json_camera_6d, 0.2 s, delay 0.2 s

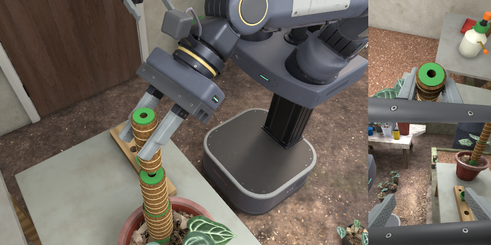R -87 -326 905, 51 83 -22, -78 34 -52, 110. L -63 26 418, -59 80 5, -69 -54 48, 33. Camera 814, 0 -66 -75
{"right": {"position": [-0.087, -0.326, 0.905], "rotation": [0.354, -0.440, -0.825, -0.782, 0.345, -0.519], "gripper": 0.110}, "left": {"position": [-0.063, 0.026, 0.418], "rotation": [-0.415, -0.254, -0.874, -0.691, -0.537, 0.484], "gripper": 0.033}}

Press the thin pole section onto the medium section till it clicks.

{"right": {"position": [-0.087, -0.326, 0.905], "rotation": [0.354, -0.441, -0.825, -0.782, 0.344, -0.520], "gripper": 0.110}, "left": {"position": [-0.063, 0.029, 0.422], "rotation": [-0.415, -0.254, -0.874, -0.691, -0.537, 0.484], "gripper": 0.000}}
